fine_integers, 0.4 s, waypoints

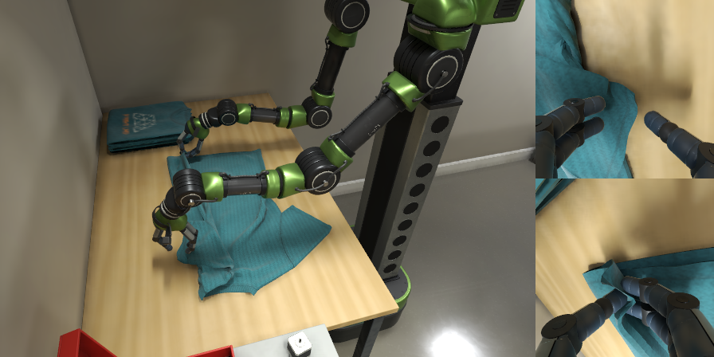R 664 -265 858, 50 4 -86, -83 32 -47, 0, tips 0 -6 144, 12 5 147, -12 4 145. L 740 206 874, -6 -1 -100, 95 -30 -6, 38, tips 0 28 145, 12 -27 146, -12 -27 146. Base. Camera 707 952 1716, -23 -73 -64, -96 29 1
66380,-26483,85763,-15694,21528,-3769,0,0,-557,14409,1151,470,14693,-1152,440,14545,73990,20596,87375,-25051,-18412,831,3838,0,2806,14466,1151,-2736,14602,-1152,-2749,14584,0,0,0

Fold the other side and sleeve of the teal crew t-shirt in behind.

66386,-26495,85760,-15697,21527,-3778,0,0,2448,12368,1152,-2258,13017,-1152,-1999,13151,73654,20303,87318,-27524,-14682,402,4355,0,3086,14489,1152,-2952,14628,-1152,-3018,14609,-11,-3,0
